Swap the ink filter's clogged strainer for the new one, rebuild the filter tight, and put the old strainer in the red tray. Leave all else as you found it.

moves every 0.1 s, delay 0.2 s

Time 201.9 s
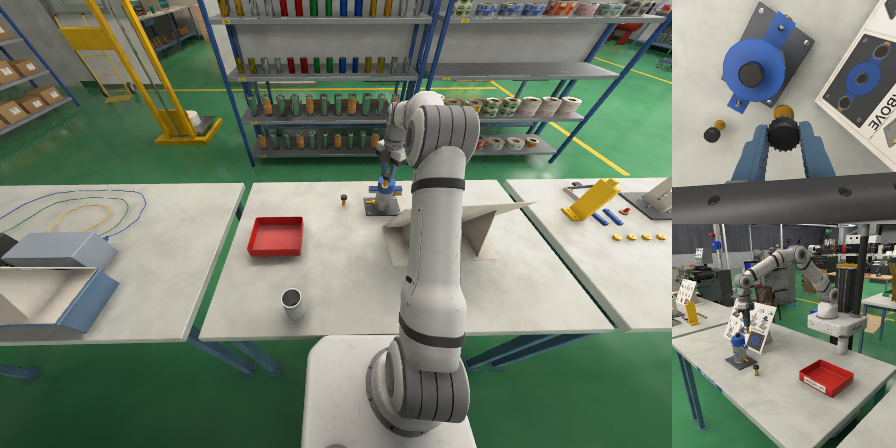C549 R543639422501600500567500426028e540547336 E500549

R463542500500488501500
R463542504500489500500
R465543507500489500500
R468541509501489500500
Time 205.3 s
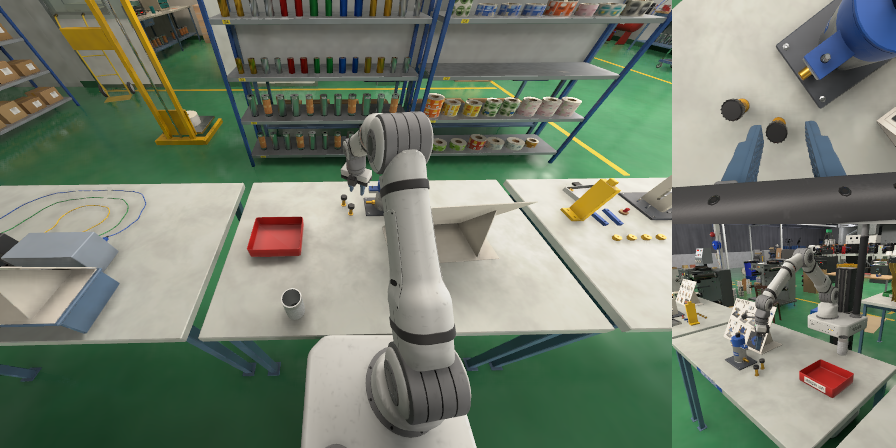C549 R525651430515596525586500449039e526548336 E500549

R532472510514500491500
R534475511514500491500
R536478511515500491500
R536481510515500491500
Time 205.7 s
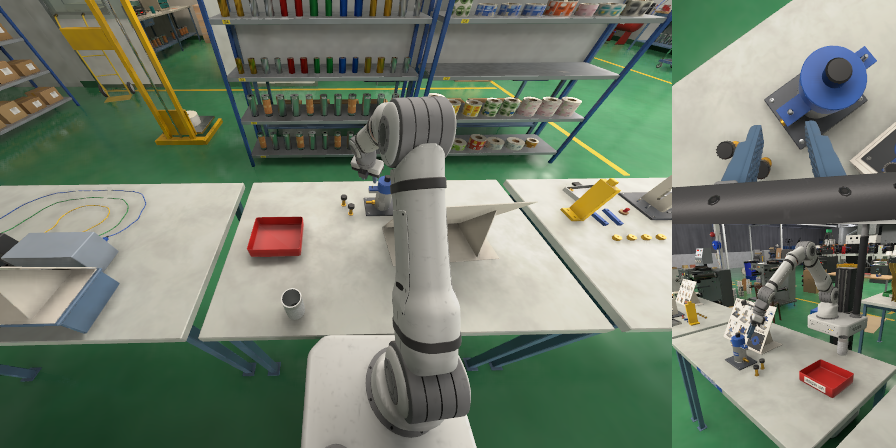C549 R541638435528584547586500449039e530541330 E500549

R535485509514500492500
R528493508511501494500
R519500506508501495500
R509502503505500497500
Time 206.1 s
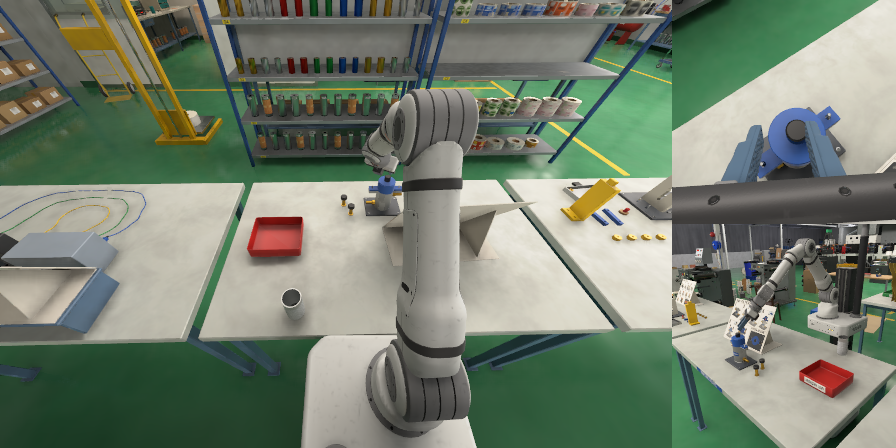C549 R553633438536572560586500448039e534539327 E500549

hold
hold
R500500500
R500502500
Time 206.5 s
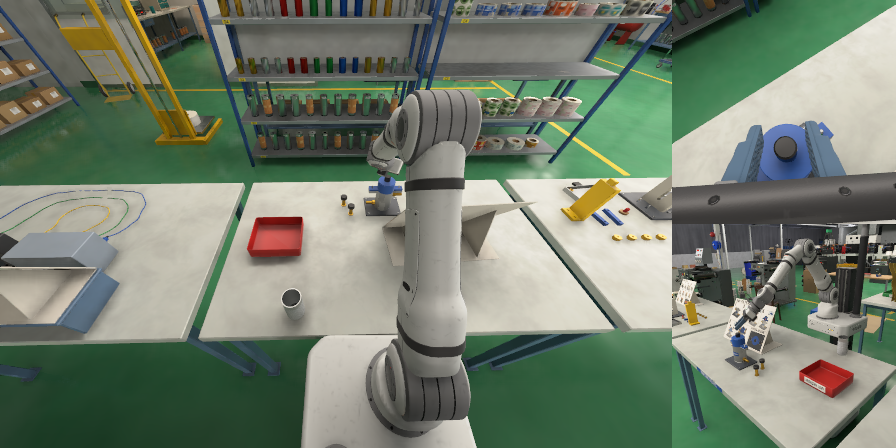C549 R556634439538568563586500448039e535539327 E500549

R500509500
R499517500
R499521501
R500519500
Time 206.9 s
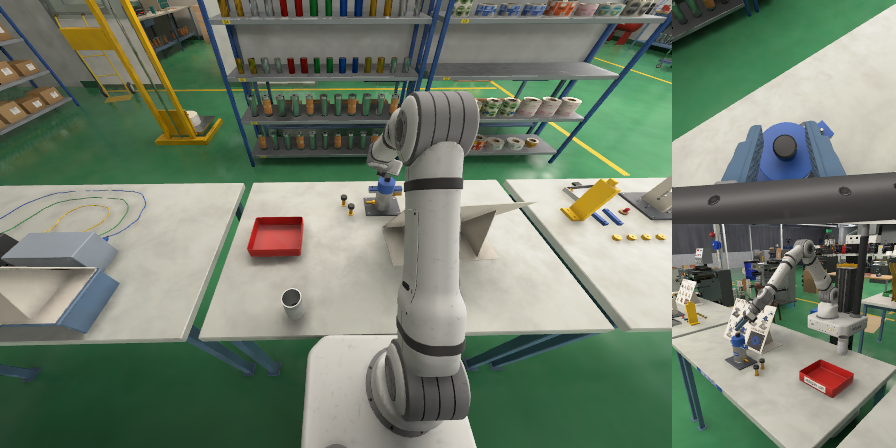C549 R556637439538568563586500448039e534541329 E500549

R500513499
R500507499
hold
R500501500499500500500
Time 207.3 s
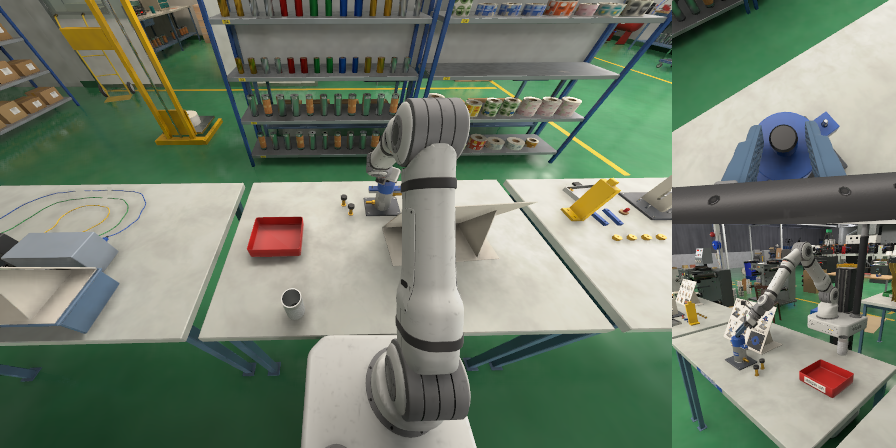C549 R556643439538568563586500448039e534543332 E500549

hold
R500499500500500500461
hold
hold
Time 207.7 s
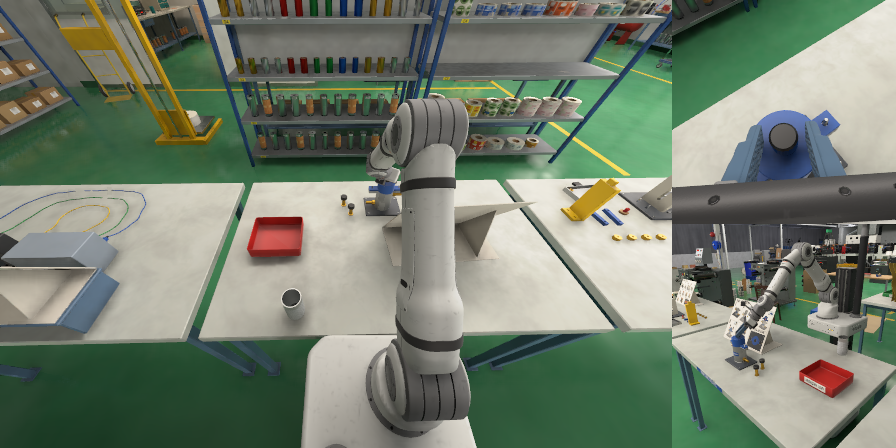C549 R556644439538568562586500448037e534543332 E500549

hold
hold
hold
hold
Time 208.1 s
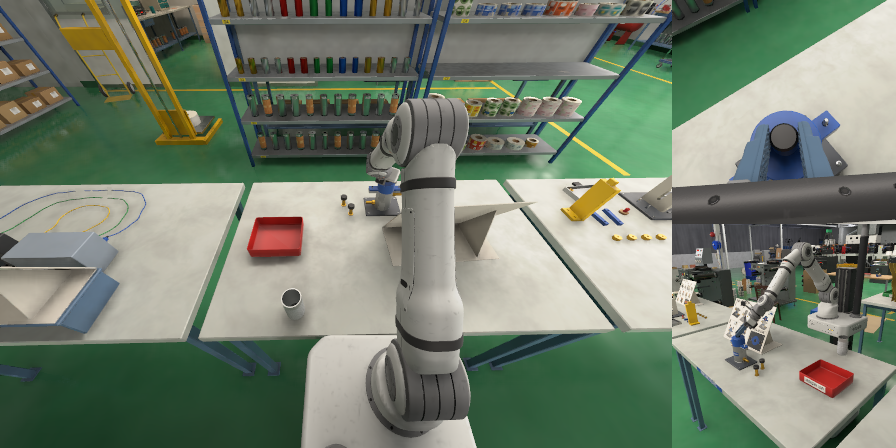C549 R556643439538568562586500448025e534543332 E500549

hold
R500489500
R500477500
R499464499
R498458498501499500500
R492464493500498500500
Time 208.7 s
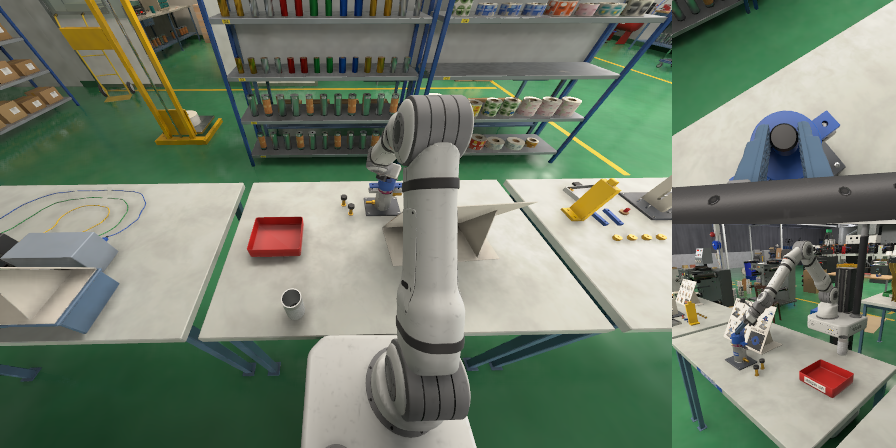C549 R555633439538568562586500448025e534540328 E500549

R485476485500497500500
R476496477500497500500
R471513471500496500500
R470525470500496500500
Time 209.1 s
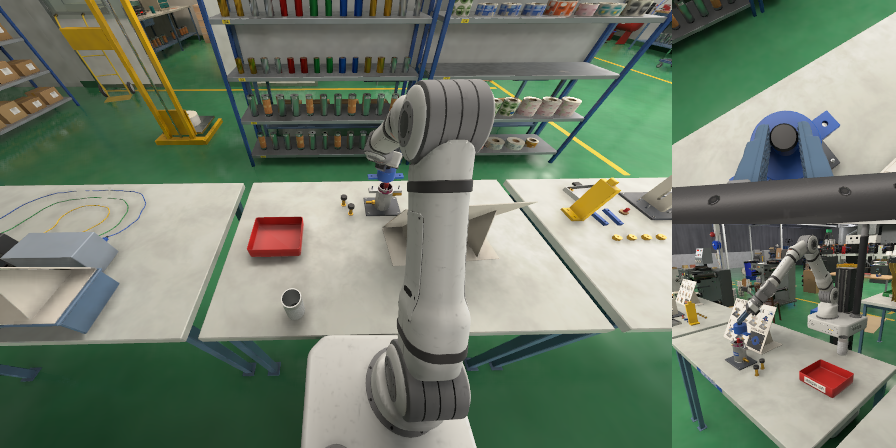C549 R549626433535568564587500452025e532533320 E500549

R472531471500496500500
R474534472500496500500
R474537473499496500500
R476539475499496500500
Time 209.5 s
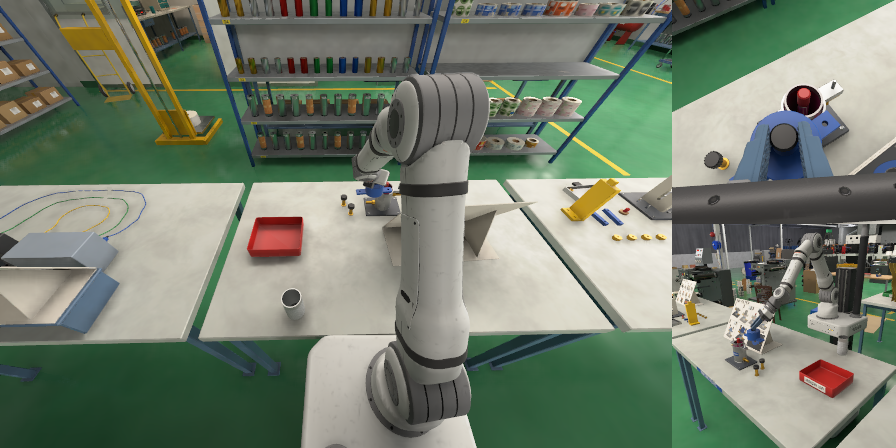C549 R537638421531568566590500457025e528532318 E500549

R478540477500496500500
R481541480500496500500
R484541483500496500500
R489535488
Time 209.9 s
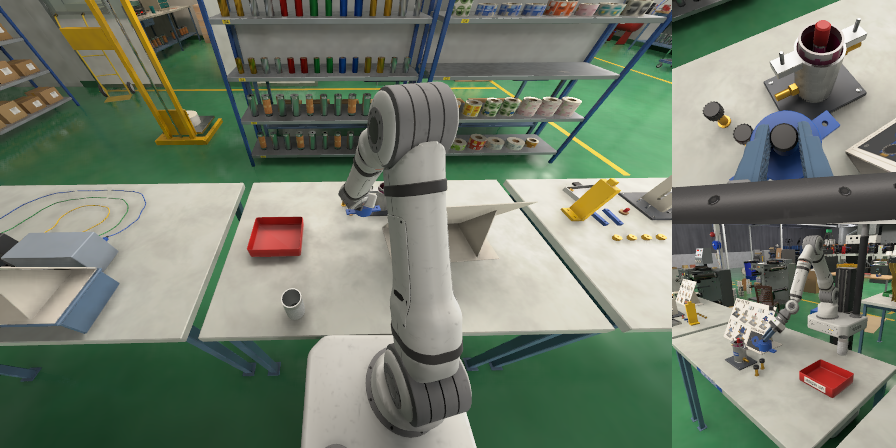C549 R526658411527568568593500464025e522537324 E500549

R494526493499498500500
R498513497
hold
R500499500
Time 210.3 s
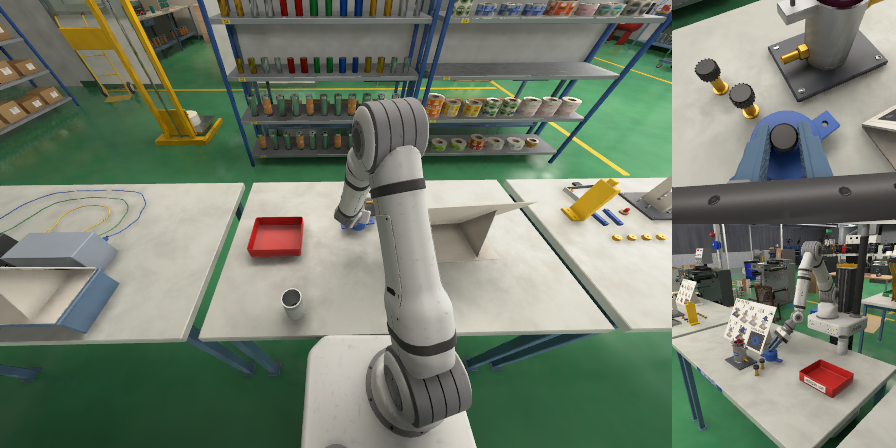C549 R524667409525569568594500466025e518543330 E500549

R500499500
R500500500
R500504499501500500500
R500508500
R500508500
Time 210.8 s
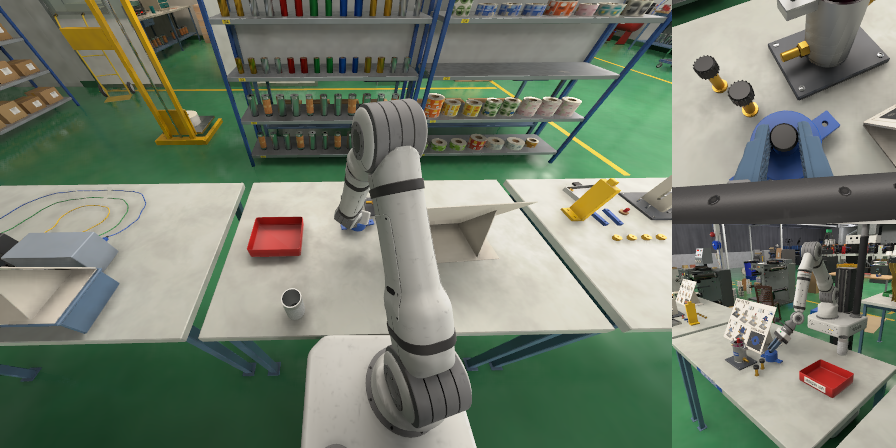C549 R523668409525568569594500466025e518544330 E500549

R500505500
R500503499
R500502499500500500516
R500501500
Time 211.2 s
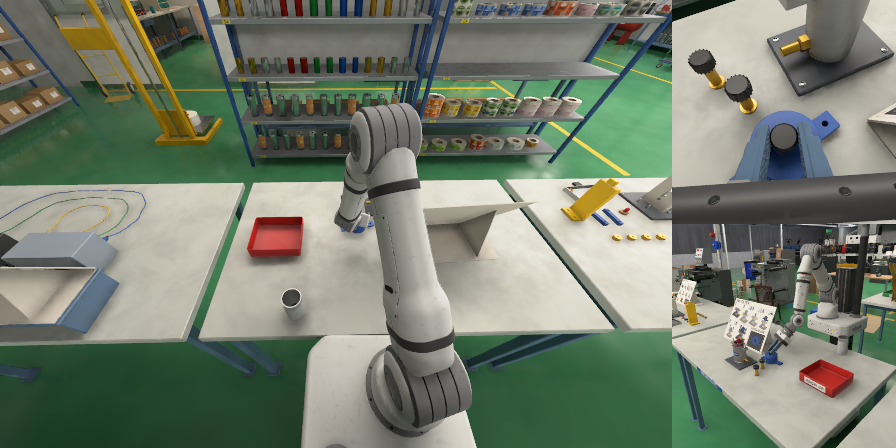C549 R523671409525568569594500466025e518546332 E500549

hold
hold
hold
hold
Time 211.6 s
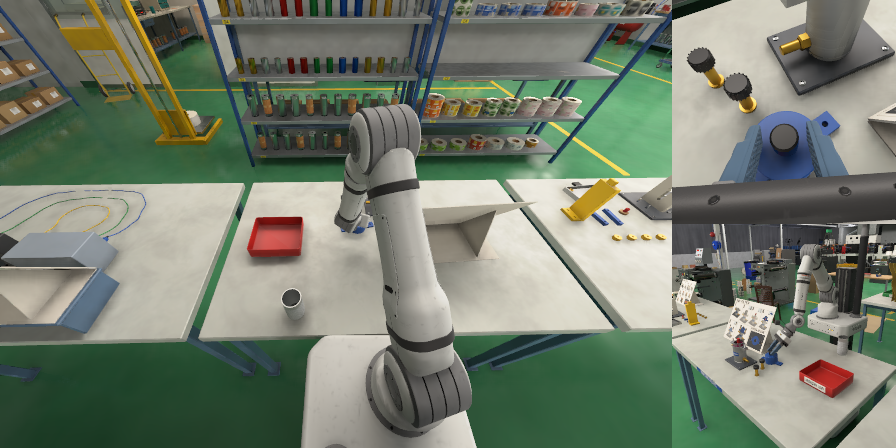C549 R523671409525568569594500466041e518546333 E500549

R500487500
R502473501500501500492
R509463508500503500500
R518460518500504500500
R526463527500505500500
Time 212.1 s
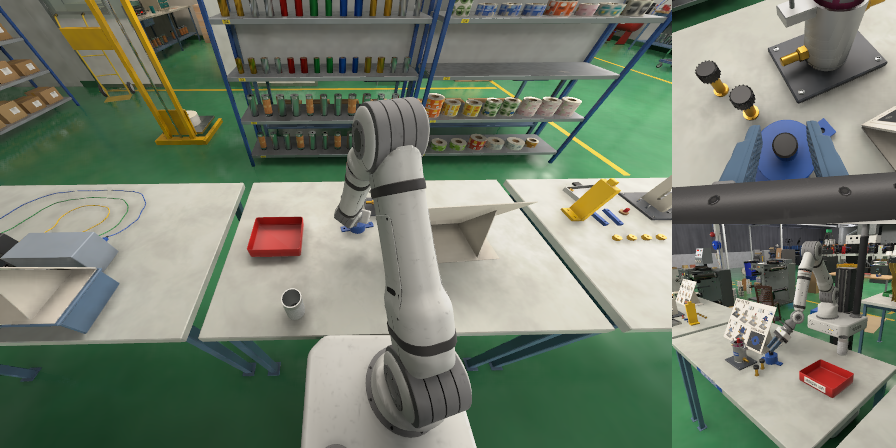C549 R525661410526568568593500464039e520540327 E500549

R532467532500506500500
R535472535500506500500
R536476536500506500500
R537481537500506500500
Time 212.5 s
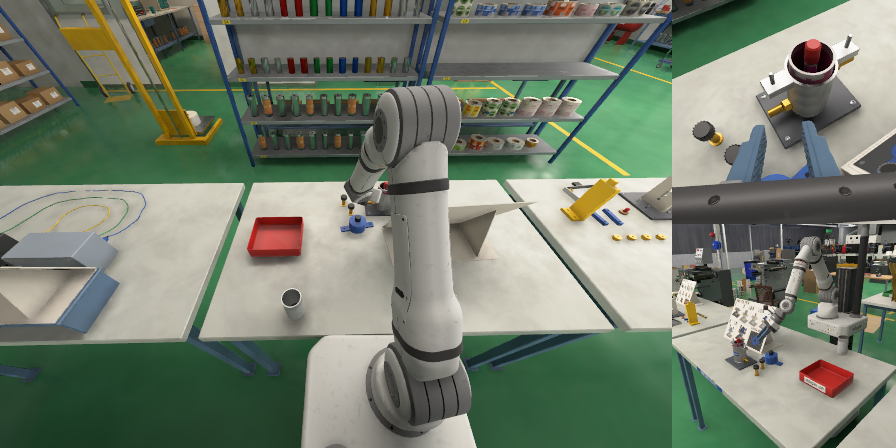C549 R538647423532568566590500456033e527537324 E500549

R535485536501505500500
R529493529501504500500
R520500520500503500500
R510502510
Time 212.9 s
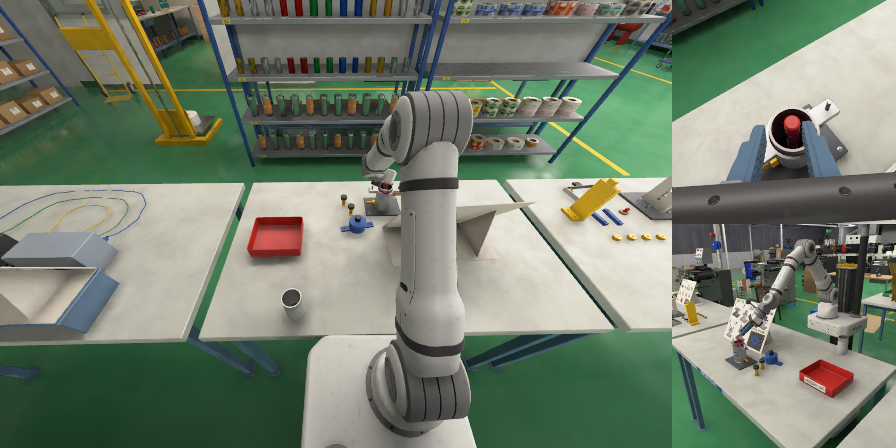C549 R554641438537568563586500449033e533541329 E500549

hold
hold
hold
R500509500
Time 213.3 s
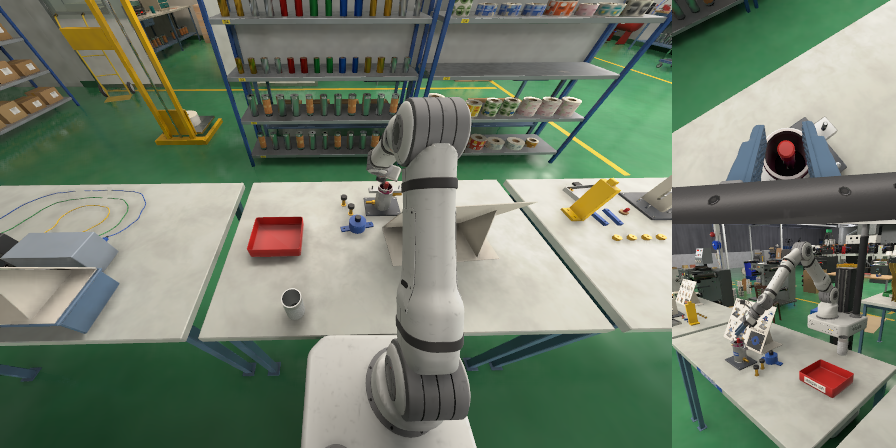C549 R556642440538569562586500448033e535543332 E500549

R500518499
R499521499
R499518500
R500512499
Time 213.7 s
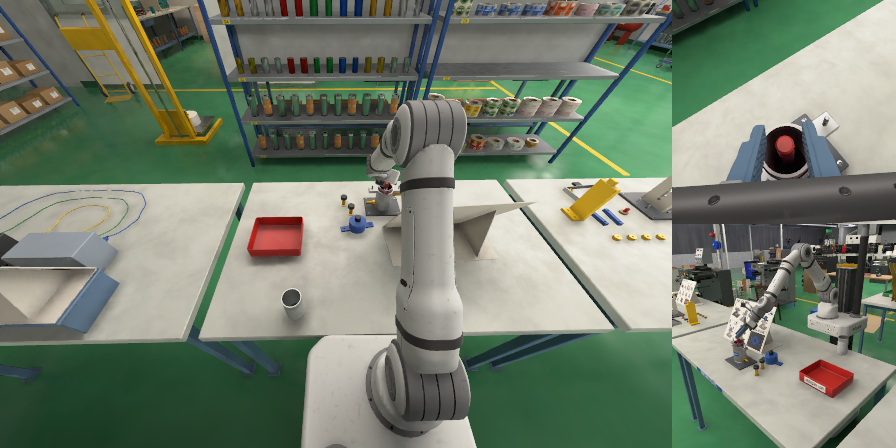C549 R556648440538568562586500449033e534545334 E500549

R500506500
R500502500
hold
hold
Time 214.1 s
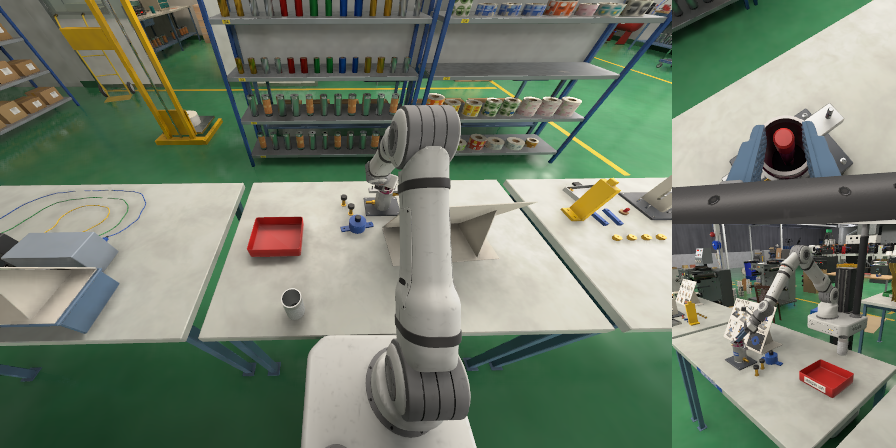C549 R556651440537568563586500449033e534547336 E500549

R500500499500500500467
hold
R500499500
hold
hold
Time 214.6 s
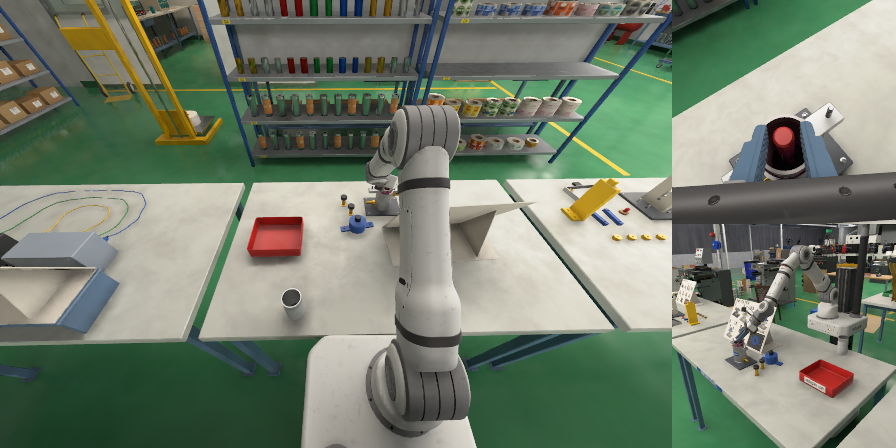C549 R556651439538568563586500449021e534547336 E500549

hold
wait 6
R500487499
R500475499
R500465499
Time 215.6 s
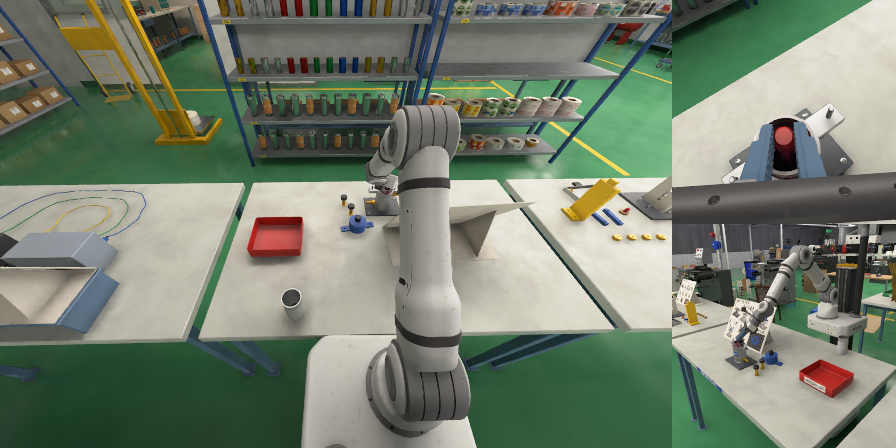C549 R556650439538569562586500449018e534546335 E500549

R500461500
R500458501
R500458500501500499500
R500456500
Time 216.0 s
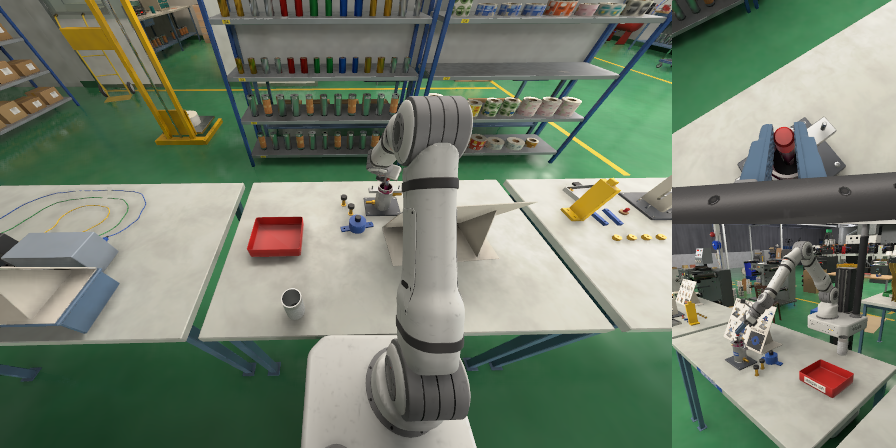C549 R556636439537569562586500449018e535539328 E500549

R498457501
R491464500500499500500
R481474499500497500500
R466487498500495500500
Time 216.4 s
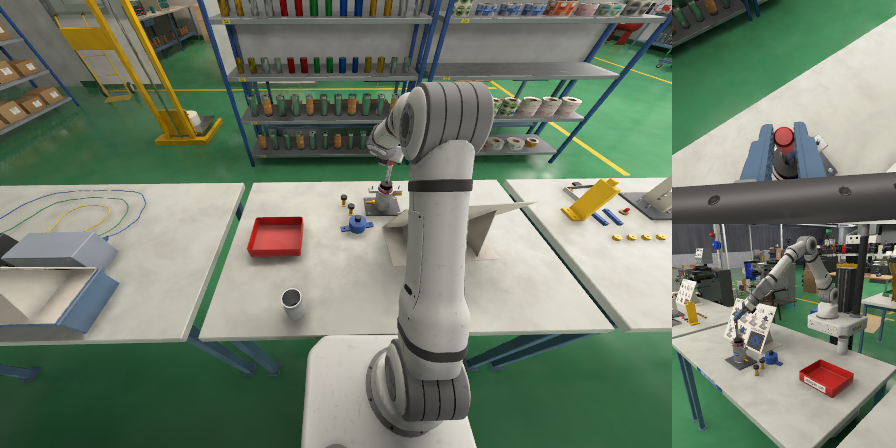C549 R555618439538568563586500449018e534534321 E500549

R454499497501494500500
R448508496501494500500
R449514496500493500500
R451519496500493500500
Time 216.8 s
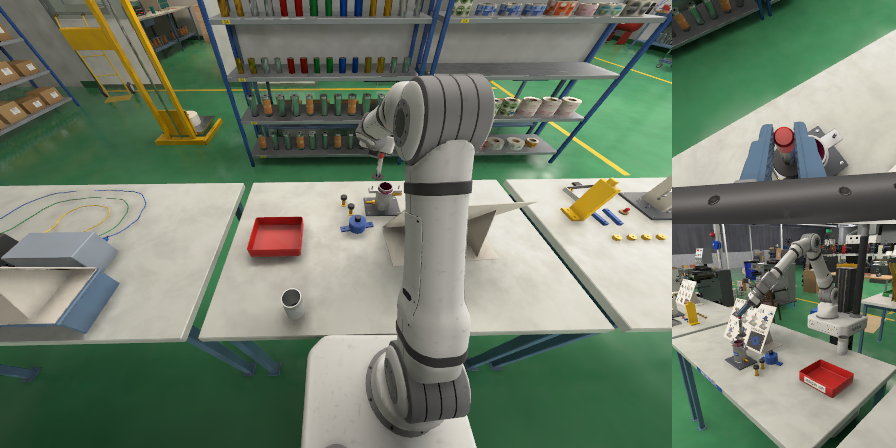C549 R536615438533568566590500456018e528532318 E500549

R452523496500493500500
R454527496500494500500
R456529496500494500500
R460533497499493500500
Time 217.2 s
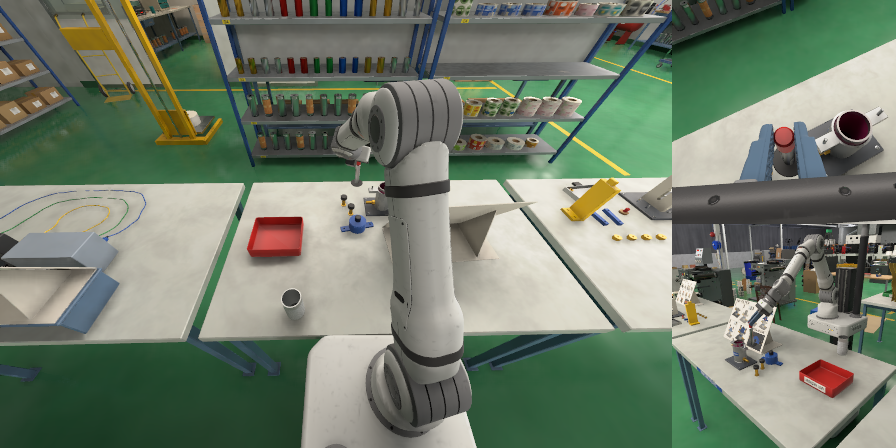C549 R518623437527568569593500464018e520536321 E500549

R463536497499493501500
R469540497500494501500
R476542497500494500500
R485536498500495500500
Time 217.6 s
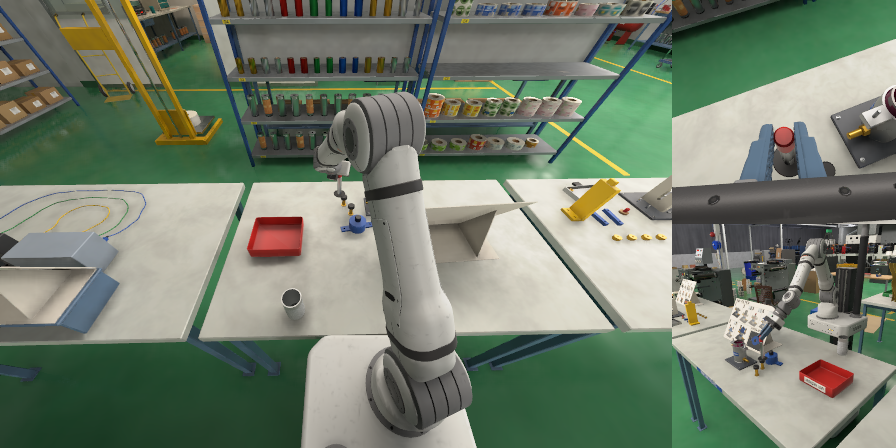C549 R501638436520568570596500473018e512542327 E500549

R493527498500496500500
R498514498
R500504499500499500500
hold
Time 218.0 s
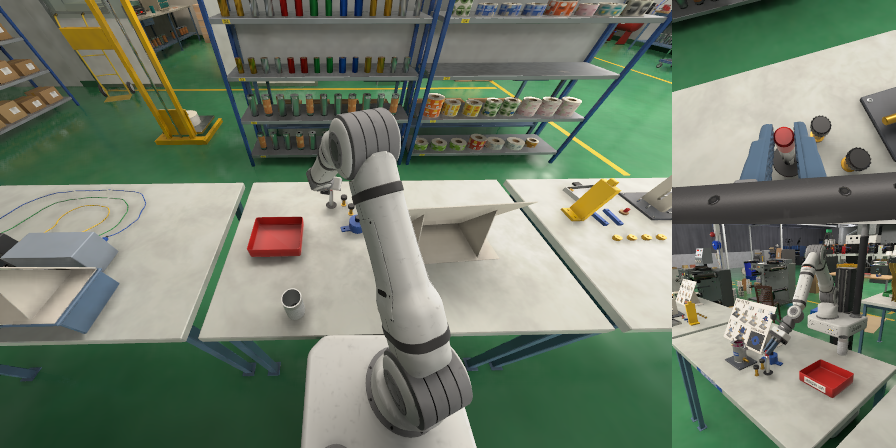C549 R495653436515568572598500480018e509548332 E500549

hold
hold
hold
R500503499
R500508500
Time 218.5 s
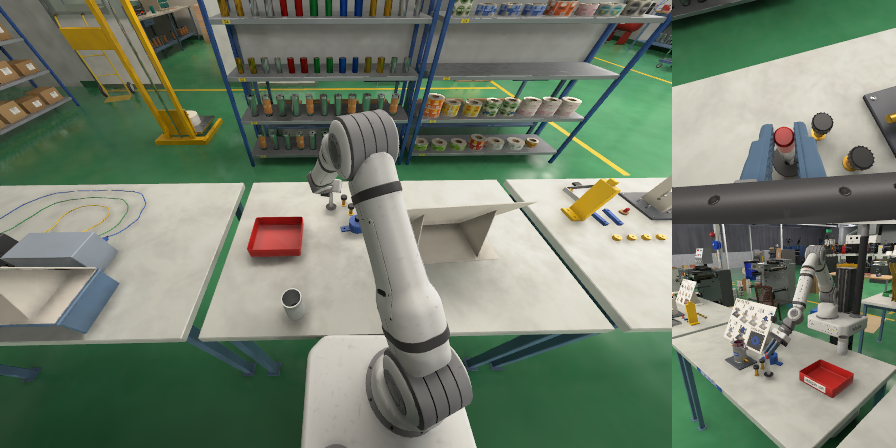C549 R495653436515568572598500480018e510548332 E500549

R500509500
R500506500
hold
R500501499500500500515
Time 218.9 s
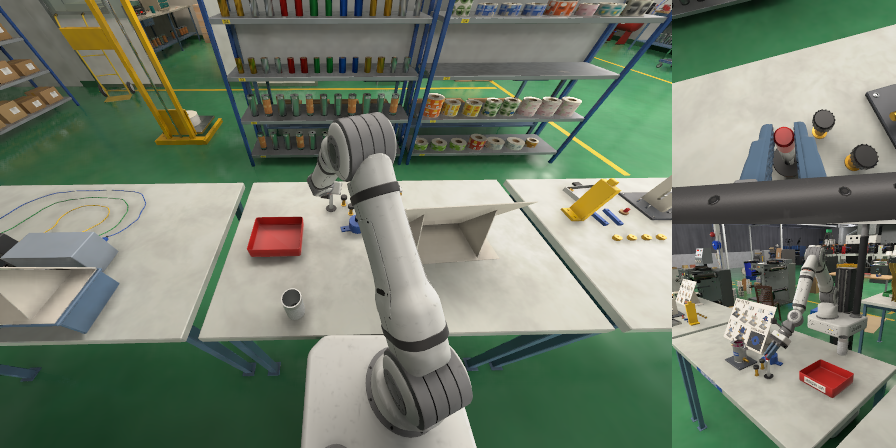C549 R495656436515568572598500480018e509550333 E500549

hold
hold
hold
hold
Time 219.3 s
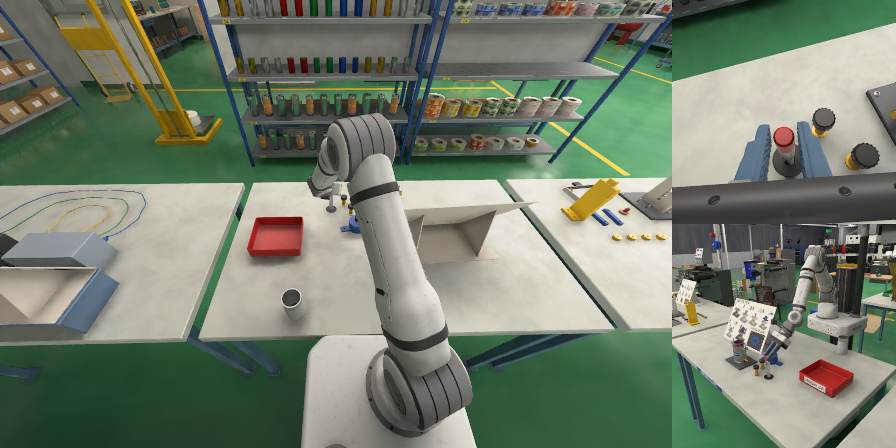C549 R495657436515568572598500480033e509550334 E500549

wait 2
R500488500
R503476500500501500539
R514470501500503500500
R528471502500506500500
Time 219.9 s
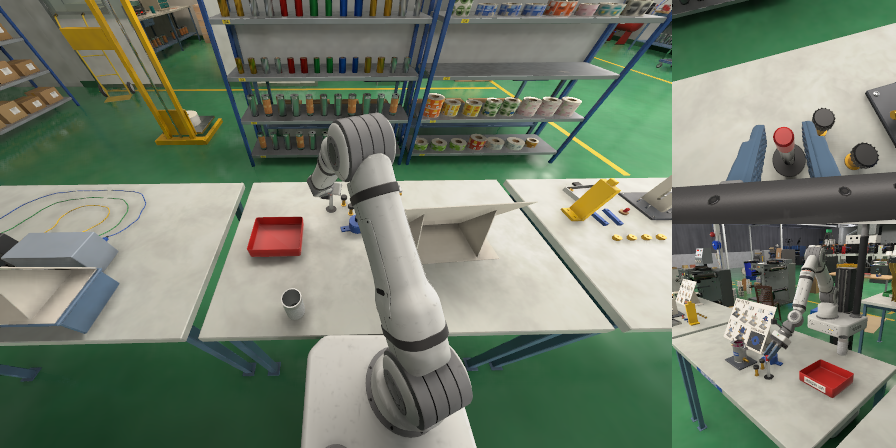C549 R495653436515568572598500480033e510547331 E500549

R542477504500508500500
R551485503500508500500
R556491503499508500500
R557495504499509500500
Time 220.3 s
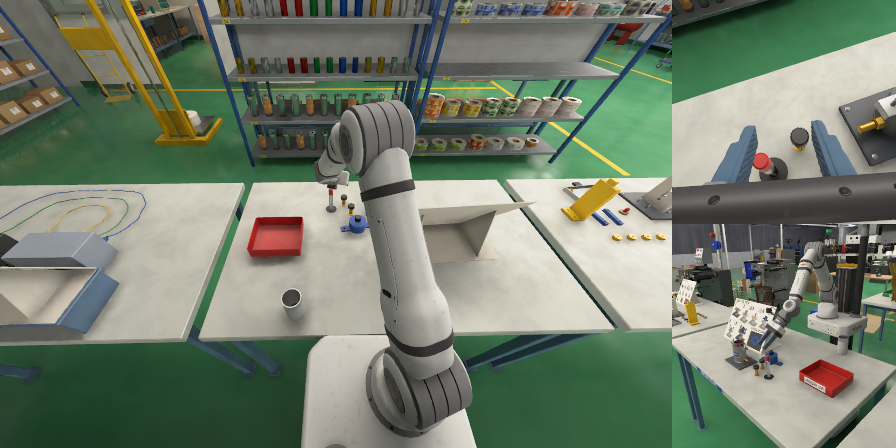C549 R509643437521568570596500471059e517542328 E500549

R557498504500509500500
R556501504500509500500
R555504503500509500500
R553507503499508500500
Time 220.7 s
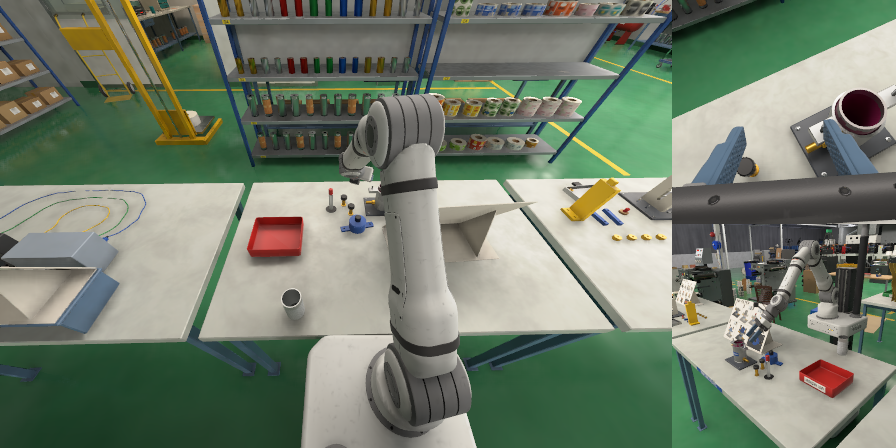C549 R536641438531569566591500458072e527541329 E500549

R542509503499506500500
R528510502500505500500
R513508500
hold
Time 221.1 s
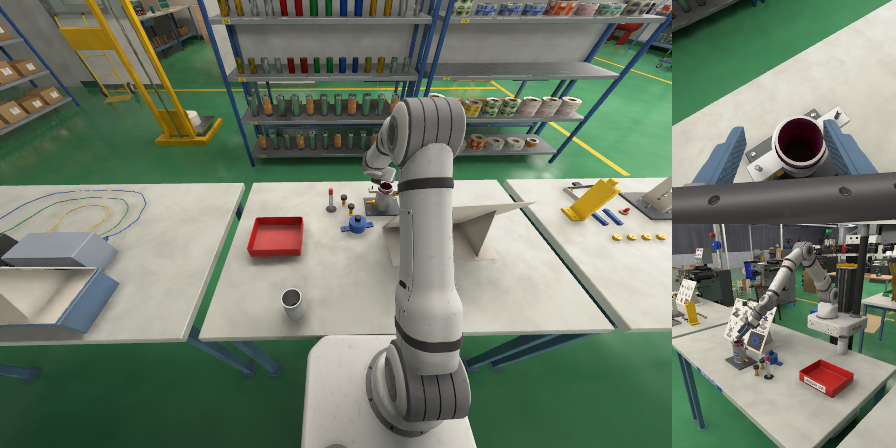C549 R554645439536570562586500449072e534544333 E500549

hold
hold
R500508500
R500517500
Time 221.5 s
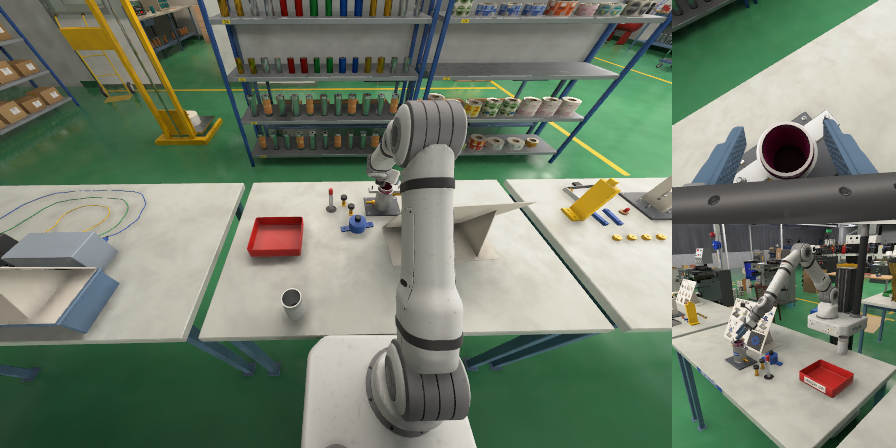C549 R556646439537569562586500448072e535544333 E500549

R500520500
R499518500
R499512499
R500507499
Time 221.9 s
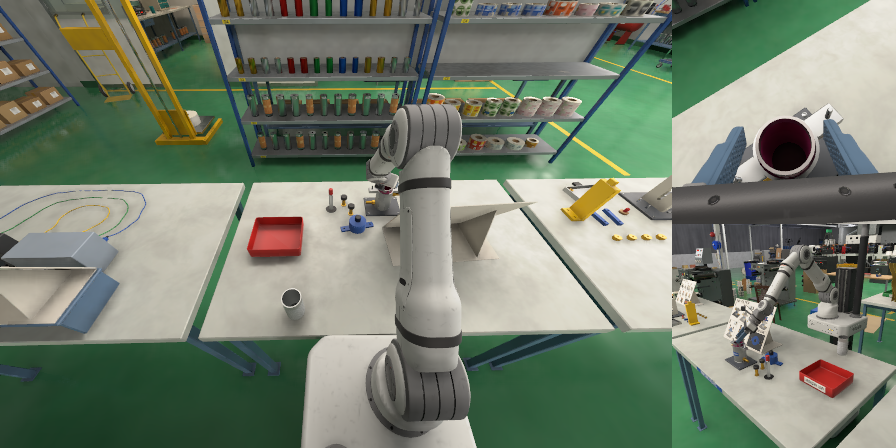C549 R556652439537569562586500448072e534548336 E500549

hold
hold
hold
R500500500500500500460
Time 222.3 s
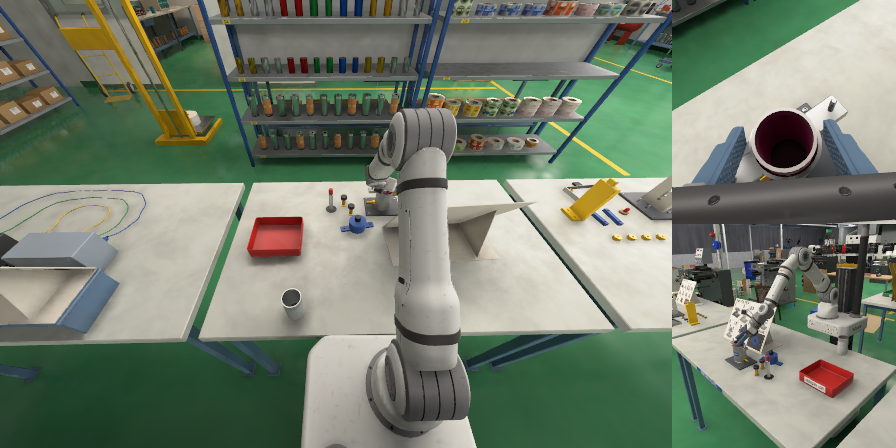C549 R555655439537569562586500449072e534549337 E500549

R500500500500500500460
R500499500500500500460
R500499500500500500460
R500499500500500500460
R500500500500500500490
R500500500500500500490
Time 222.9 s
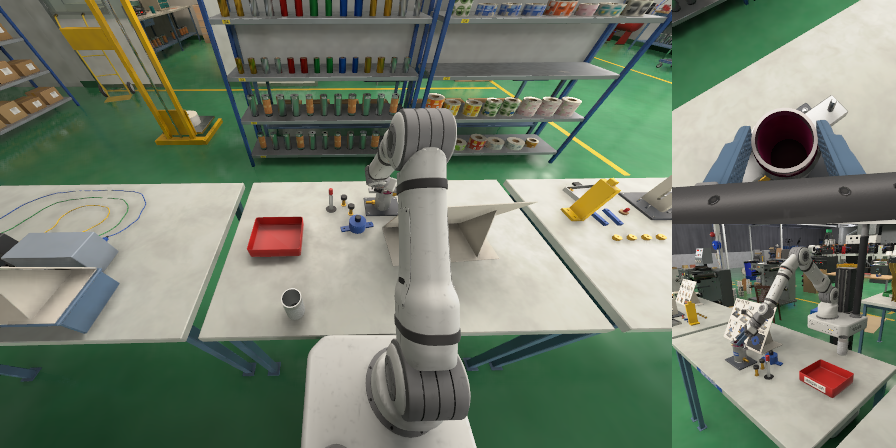C549 R555655439537569562586500449059e534549337 E500549

R500499499500500500490
hold
hold
R500500500
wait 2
R500487500
R500474500
R500463500
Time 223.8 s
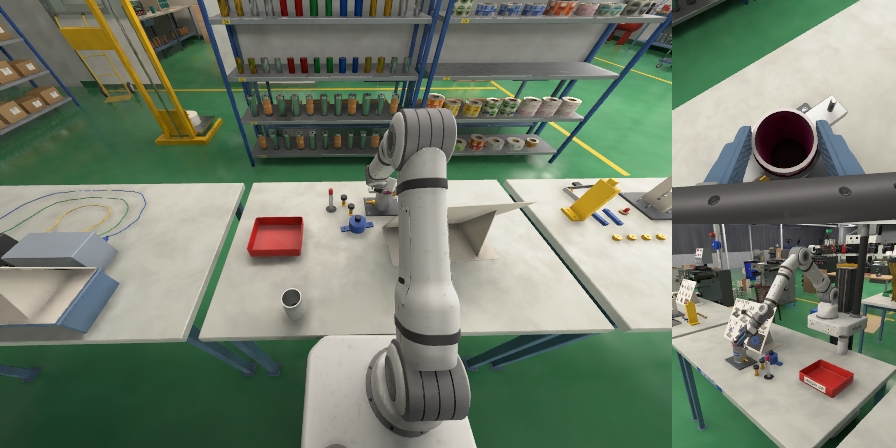C549 R555652439537569562586500449059e534548336 E500549

R500458500
R500455501
R499455500
R497459499501499500500
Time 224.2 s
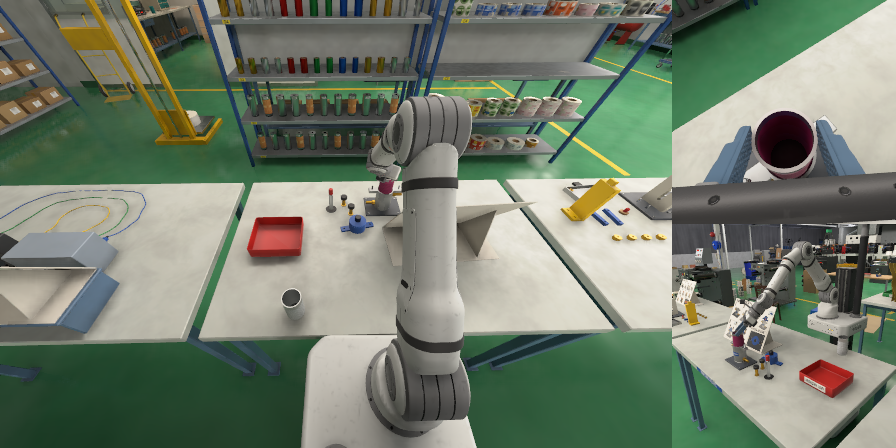C549 R555636439537570561586500448059e535540329 E500549

R493464497501498500500
R479475491500496500500
R463485485500493500500
R452495480500491499500
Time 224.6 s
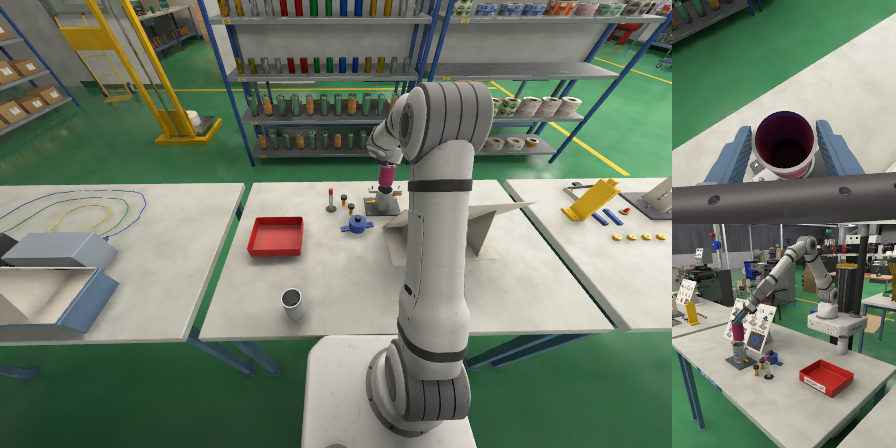C549 R549621437534570563588500452059e533534321 E500549

R449500478500491500500
R448504477500491500500
R448506477500490500500
R448508477499490500500
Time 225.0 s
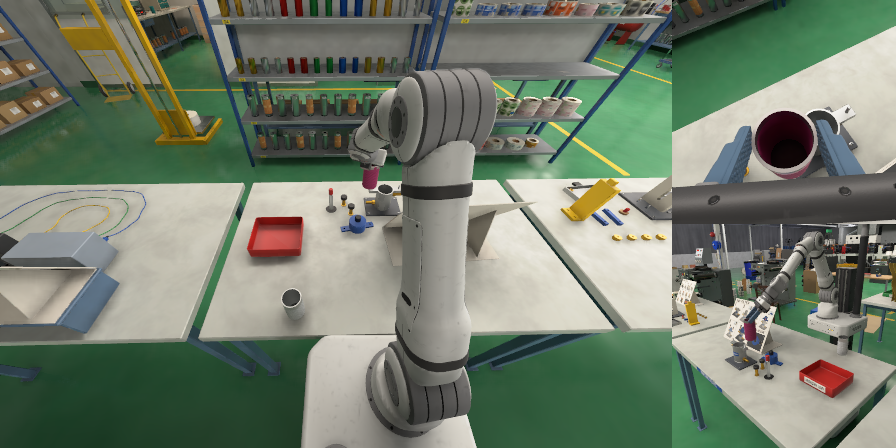C549 R530621429527569567593500463059e527529313 E500549

R448509478499491500500
R448510478500491500500
R448510477500490501500
R449510477500490501500
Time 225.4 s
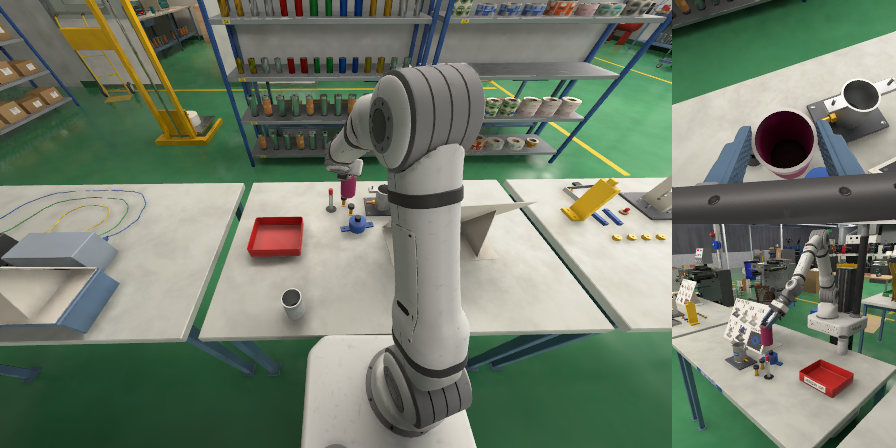C549 R507625420518569570597499476059e520528309 E500549

R450511477500491500500
R449513477499491500500
R449513477499490500500
R449513478500490500500
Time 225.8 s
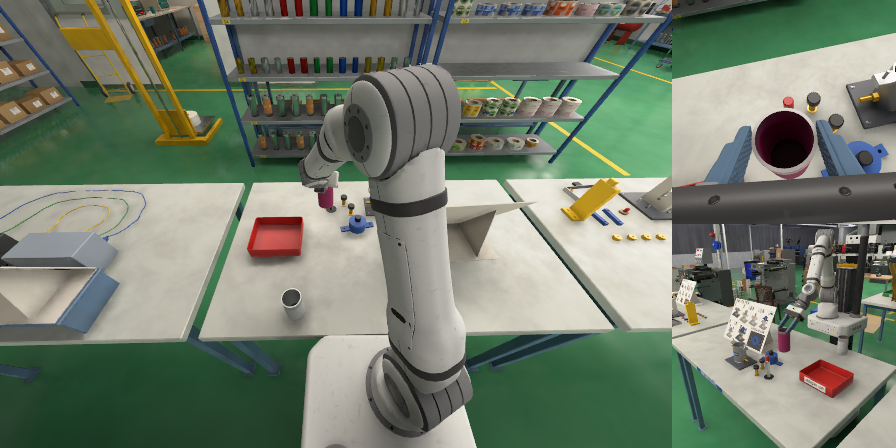C549 R482630409506570572600500492059e513528306 E500549

R449514478500490500500
R450516478500490500500
R453517479500491501500
R463516483500493501500
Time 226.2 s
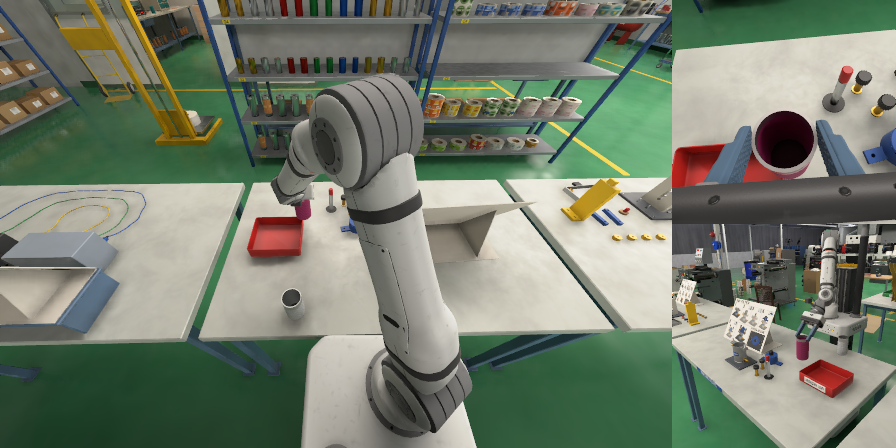C549 R463636401497569572600499505059e504530305 E500549

R475514488500494500500
R488508494
hold
R500499500
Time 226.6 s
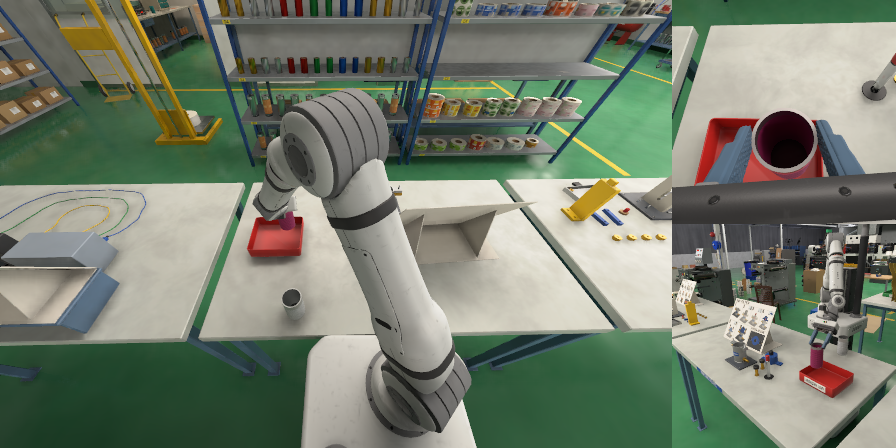C549 R451642396491569572599499513059e498533306 E500549

hold
R500501500
R500512500
R500524500
